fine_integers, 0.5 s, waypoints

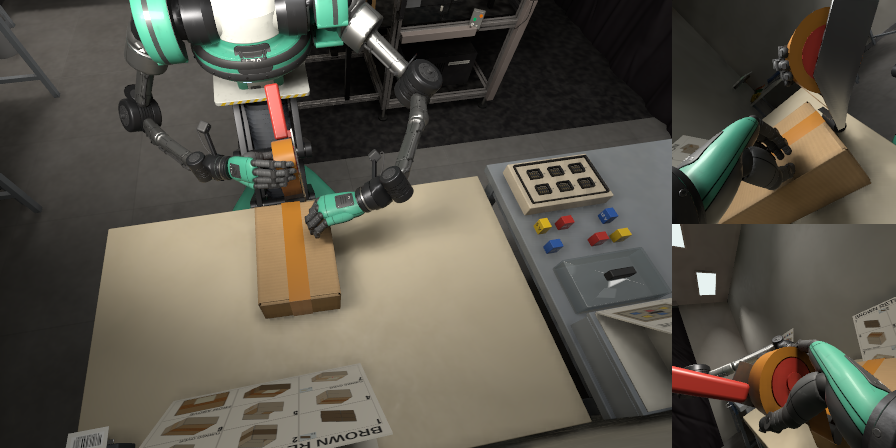R 370 39 1000, -16 98 -15, 81 22 54, 96, tips 18 -8 123, 20 112 120, 3 112 123, -13 108 122, -28 105 102. L 519 104 924, -1 -34 -94, 4 94 -34, 12, tips 15 -34 124, 21 -61 125, 4 -61 126, -12 -61 122, -28 -63 109. Base. Camera 988 57 1711, -50 9 -86, 17 98 0
36993,3937,99987,-7922,-17980,-14133,9600,1778,-811,12350,1996,11209,11969,330,11205,12281,-1315,10777,12164,-2780,10501,10180,51949,10450,92391,-586,-30873,5495,1183,1496,-3379,12410,2070,-6057,12536,381,-6068,12566,-1231,-6109,12163,-2763,-6290,10928,0,0,0

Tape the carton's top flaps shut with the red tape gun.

37403,3719,98496,-7832,-18134,-14260,9012,511,2488,12350,2025,10011,12363,465,9340,12469,-874,9666,12370,-2845,10581,10097,51918,10411,91443,-597,-30811,5466,2338,1446,-2278,12615,2117,-6042,12525,384,-6060,12568,-1234,-6122,12167,-2771,-6349,10928,-1,0,-1
